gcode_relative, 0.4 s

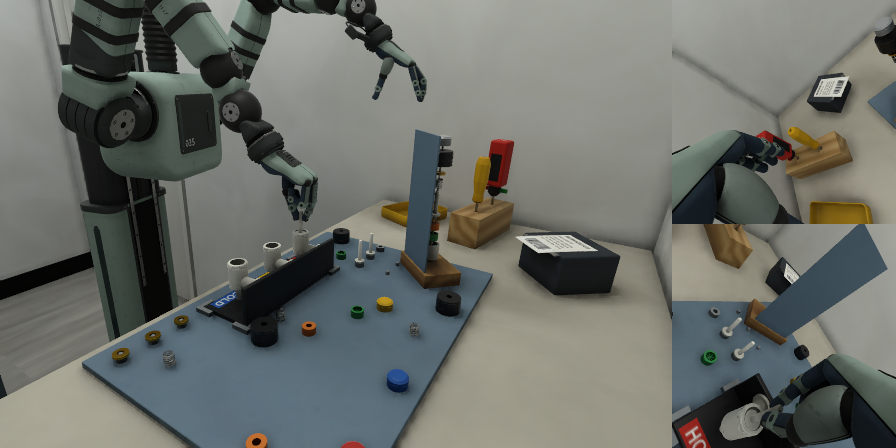R 451 -189 123, 2 0 -100, 100 -2 2, 0, tips 13 33 105, 14 49 106, 5 37 57, -8 35 51. L 571 115 318, 0 0 -100, -100 0 0, 81, tips 13 10 103, 18 -89 104, 3 -89 105, -11 -90 102. Base. Camera 691 -817 352, -25 91 -34, 96 27 2

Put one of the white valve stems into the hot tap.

T1 G91 G1 X0.2 Y-0.1 Z-5.0
